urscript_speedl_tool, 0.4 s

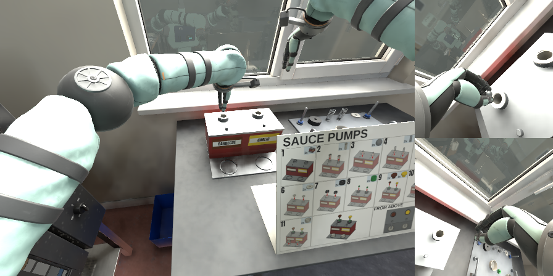R 239 166 506, -1 100 0, 17 0 99, 5, tips 13 29 105, 20 45 105, 5 49 106. L 50 306 508, 1 100 0, 12 0 -99, 5, tips 12 -29 105, 21 -49 105, 5 -45 105. Base. Head 6 30. Camera 488, -1 67 75, 100 2 0

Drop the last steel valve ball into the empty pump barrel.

speedl(in_tool([0.000, 0.000, 0.000, 0.00, 0.00, 0.00]), a=5) # right
rq_move(255) # right
set_thumb([0.000, 0.000, 0.000]) # right
set_index([0.000, 0.000, 0.000]) # right
set_middle([0.000, 0.000, 0.000]) # right
speedl(in_tool([0.003, 0.006, 0.024, 0.00, 0.00, 0.00]), a=5) # left
rq_move(255) # left
set_thumb([0.000, 0.000, 0.000]) # left
set_index([0.000, 0.000, 0.000]) # left
set_middle([0.000, 0.000, 0.000]) # left
set_base([0.000, 0.000, 0.000])
set_head([0.00, 0.00])
